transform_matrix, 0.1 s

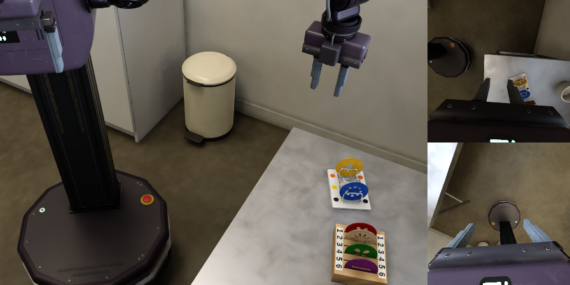R 372 62 319, 0 0 -100, 0 -100 0, 110. L 300 607 174, -1 0 -100, 60 80 -1, 38. Camera 1004 284 735, -71 10 -70, 13 99 0
right matrix: 1.000 0.003 -0.004 0.372 0.003 -1.000 -0.004 0.062 -0.004 0.004 -1.000 0.319; gripper: 0.110
left matrix: -0.797 0.604 -0.007 0.300 0.604 0.797 -0.002 0.607 0.005 -0.006 -1.000 0.174; gripper: 0.038

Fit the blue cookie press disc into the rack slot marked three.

right matrix: 1.000 0.003 -0.003 0.372 0.003 -1.000 -0.003 0.062 -0.003 0.003 -1.000 0.319
left matrix: -0.627 0.779 0.000 0.342 0.779 0.627 -0.003 0.613 -0.002 -0.002 -1.000 0.164; gripper: 0.022
